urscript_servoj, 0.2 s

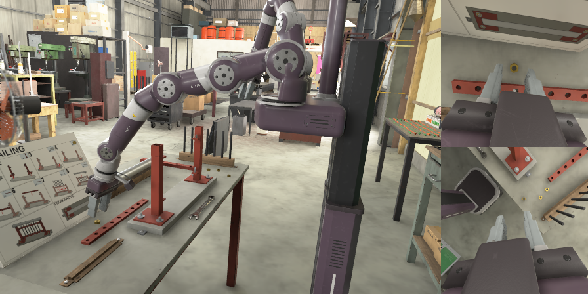R joints 56 24 3 120 27 44 -135, 296 -407 397, 18 29 -94, 85 -53 0, 32. L joints 8 106 -12 50 10 22 -21, 615 250 49, 27 -3 -96, -9 -100 0, 40. Torso joints 886. Base. Camera -32 1077 527, 27 -93 -24, -96 -29 5
servoj([0.9687, 0.4234, 0.0605, 2.0997, 0.4722, 0.7603, -2.3579]) # right
rq_move(167) # right
servoj([0.1359, 1.8451, -0.2115, 0.8691, 0.1681, 0.3781, -0.3715]) # left
rq_move(146) # left
set_torso([0.886])
set_base([0.000, 0.000, 0.0000])

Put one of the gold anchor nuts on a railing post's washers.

servoj([0.1323, 1.8632, -0.2131, 0.8459, 0.1470, 0.3800, -0.3366]) # left
